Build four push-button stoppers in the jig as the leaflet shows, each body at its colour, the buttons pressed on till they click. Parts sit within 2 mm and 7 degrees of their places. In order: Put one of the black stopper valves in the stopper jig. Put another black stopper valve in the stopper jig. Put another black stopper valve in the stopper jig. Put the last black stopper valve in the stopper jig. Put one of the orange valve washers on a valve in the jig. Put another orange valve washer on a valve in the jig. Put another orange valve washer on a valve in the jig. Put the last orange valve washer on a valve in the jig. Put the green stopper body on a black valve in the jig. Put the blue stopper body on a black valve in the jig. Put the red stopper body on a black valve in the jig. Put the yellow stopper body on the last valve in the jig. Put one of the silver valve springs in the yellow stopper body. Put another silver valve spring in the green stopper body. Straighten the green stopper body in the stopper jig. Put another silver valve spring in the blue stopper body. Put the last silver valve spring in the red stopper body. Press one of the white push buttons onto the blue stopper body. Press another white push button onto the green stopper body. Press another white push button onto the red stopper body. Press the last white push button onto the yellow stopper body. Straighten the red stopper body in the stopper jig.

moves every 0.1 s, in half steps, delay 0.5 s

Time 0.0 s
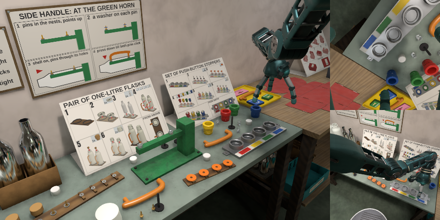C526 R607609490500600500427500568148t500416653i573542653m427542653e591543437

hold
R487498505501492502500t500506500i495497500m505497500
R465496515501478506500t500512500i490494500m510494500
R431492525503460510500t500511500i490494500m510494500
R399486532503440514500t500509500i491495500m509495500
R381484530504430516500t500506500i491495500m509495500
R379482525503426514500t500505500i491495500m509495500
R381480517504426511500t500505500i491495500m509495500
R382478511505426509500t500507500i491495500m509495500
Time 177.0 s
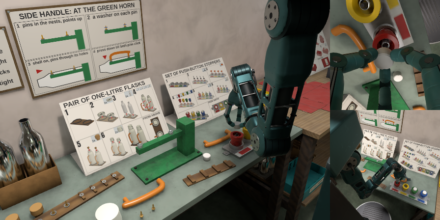C526 R569630475500600500465500406024t500479652i515509651m481511652e570602400

R502518495m530479477
R503522496m530479477
R503522496m530479477
R501520497m530479477
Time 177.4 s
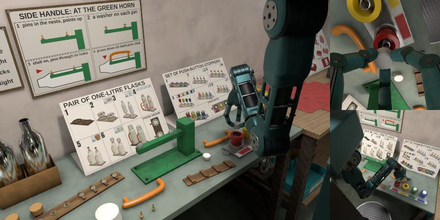C526 R569630475500600500465500406024t500479652i515509651m481511652e570602400

R500518500m530479477
R500520500m530479477
R500522500m530479477
R500518500t499525486m530479477
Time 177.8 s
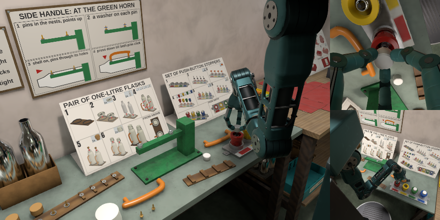C526 R569634475500600500465500406024t500479652i515509651m481511652e570603398

R501516497t499525486m530478477
Rt499525486i474485483m530478477
R500512500t499525486m530478477
R500506500t499525486m530478477
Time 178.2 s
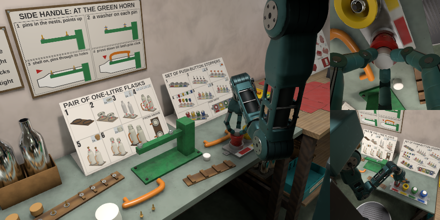C526 R569639475500600500465500406024t500479652i515509651m481511652e571603396

R499498498t499525486m530478477
R500492500t499525486m530478477
R500488500t499525486m529478477
Rt499525486i475485483m529478477
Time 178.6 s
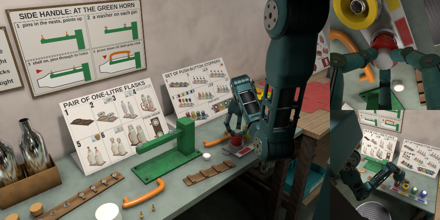C526 R569639474500600501465501406024t500479652i515509651m481511652e571603396

Rt499525486m529478477
Rt499525486m529478477
Rt499526486m529478477
Rt499522488i479487487m526480481
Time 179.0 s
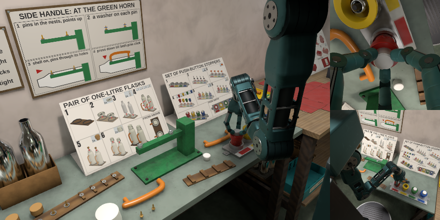C526 R569638474500600500465500406024t500479652i515509651m481511652e571603396

R502502499t499517492i486491493m519483487
R503506498t499513494i492495496m515486490
R502508499t499510496i496497499m511488493
Rt499508497i497498499m509490495
R500502500t499507497i498498499m507492496
Rt500505498i498499499m506493497
